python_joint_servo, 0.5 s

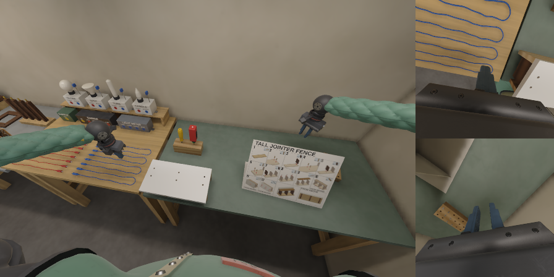R joints 87 60 -110 88 88 -65 -101, 806 -506 215, 2 0 -100, 77 64 2, 22. L joints 54 79 -80 114 -110 66 33, 606 504 184, 9 -1 -100, -11 -99 0, 0. Torso joints 904. Base. Camera 143 6 862, 67 4 -74, 7 -100 0
right.servo_j([1.519, 1.046, -1.927, 1.535, 1.543, -1.141, -1.756])
right.gripper.move(0.022)
left.servo_j([0.940, 1.372, -1.389, 1.996, -1.926, 1.145, 0.572])
left.gripper.move(0.000)
torso.move(0.904)
base.move(0.000, 0.000, 0.000)

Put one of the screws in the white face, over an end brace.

right.servo_j([1.438, 1.190, -1.963, 1.507, 1.549, -1.034, -1.747])
left.servo_j([0.940, 1.370, -1.390, 1.993, -1.927, 1.144, 0.572])
torso.move(0.905)
